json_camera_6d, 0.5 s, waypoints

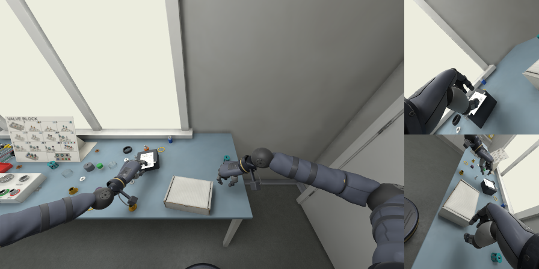R 107 222 611, 0 76 65, -97 -17 20, 12, tips 15 28 125, 15 66 126, 7 43 75, -10 40 66, -21 39 60. L -297 174 691, 10 19 98, -30 94 -15, 12, tips 15 -28 124, 16 -66 125, 6 -44 75, -10 -40 66, -21 -39 60. Base. Camera 722, 0 -76 -65
{"right": {"position": [0.107, 0.222, 0.611], "rotation": [-0.260, 0.626, -0.735, -0.966, -0.167, 0.199], "gripper": 0.012, "thumb": [0.015, 0.028, 0.125], "index": [0.015, 0.066, 0.126], "middle": [0.007, 0.043, 0.075], "ring": [-0.010, 0.040, 0.066], "little": [-0.021, 0.039, 0.060]}, "left": {"position": [-0.297, 0.174, 0.691], "rotation": [0.949, 0.279, -0.146, -0.300, 0.941, -0.154], "gripper": 0.012, "thumb": [0.015, -0.028, 0.124], "index": [0.016, -0.066, 0.125], "middle": [0.006, -0.044, 0.075], "ring": [-0.010, -0.040, 0.066], "little": [-0.021, -0.039, 0.060]}, "base": [0.000, 0.000, 0.000]}

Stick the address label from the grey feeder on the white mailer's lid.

{"right": {"position": [0.107, 0.222, 0.611], "rotation": [-0.260, 0.626, -0.735, -0.966, -0.167, 0.199], "gripper": 0.012, "thumb": [0.015, 0.027, 0.125], "index": [0.015, 0.066, 0.126], "middle": [0.007, 0.043, 0.075], "ring": [-0.010, 0.040, 0.066], "little": [-0.021, 0.039, 0.060]}, "left": {"position": [-0.315, 0.173, 0.702], "rotation": [1.000, -0.009, 0.018, 0.009, 0.999, -0.050], "gripper": 0.012, "thumb": [0.015, -0.028, 0.123], "index": [0.015, -0.066, 0.125], "middle": [0.006, -0.043, 0.075], "ring": [-0.010, -0.041, 0.066], "little": [-0.021, -0.039, 0.059]}, "base": [0.000, 0.000, 0.000]}
